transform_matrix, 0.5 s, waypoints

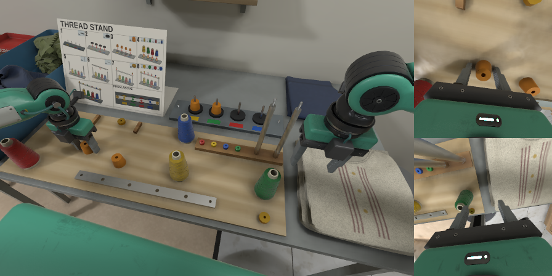R 422 -137 166, -1 0 -100, 3 -100 0, 70. L 404 508 23, 0 1 -100, 4 -100 -1, 52. Base. Head 15 50. Camera 128 39 537, 62 15 -77, 25 -97 1
right matrix: 0.999 0.032 -0.007 0.422 0.032 -0.999 0.002 -0.137 -0.007 -0.002 -1.000 0.166; gripper: 0.070
left matrix: 0.999 0.045 -0.004 0.404 0.045 -0.999 0.006 0.508 -0.004 -0.006 -1.000 0.023; gripper: 0.052
base: 0.000 0.000 0.000
head: 0.257 0.868

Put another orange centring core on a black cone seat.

right matrix: 0.999 0.032 -0.008 0.422 0.032 -0.999 0.002 -0.136 -0.008 -0.002 -1.000 0.166
left matrix: 0.999 0.045 -0.004 0.404 0.045 -0.999 0.006 0.507 -0.004 -0.006 -1.000 0.030; gripper: 0.000
head: 0.255 0.866
